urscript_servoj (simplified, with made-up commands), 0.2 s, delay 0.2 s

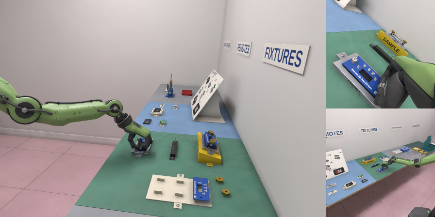R joints 40 21 50 -55 25, 669 -417 15, 3 -3 -100, 83 -56 4, 1, tips 17 34 106, 18 56 108, 7 43 69, -10 41 62. Torso joints 710. Base. Camera 204 -1102 475, 61 73 -31, 77 -63 4
servoj([0.6909, 0.3683, 0.8676, -0.9587, 0.4435])
rq_move(253)
set_thumb([0.017, 0.034, 0.106])
set_index([0.018, 0.056, 0.108])
set_middle([0.007, 0.043, 0.069])
set_ring([-0.010, 0.041, 0.062])
set_torso([0.710])
set_base([0.000, 0.000, 0.0000])

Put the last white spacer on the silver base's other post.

servoj([0.6917, 0.3680, 0.8631, -0.9561, 0.4431])
rq_move(235)
set_thumb([0.017, 0.029, 0.107])
set_index([0.017, 0.061, 0.108])
set_middle([0.006, 0.043, 0.070])
set_base([0.000, 0.000, 0.0001])
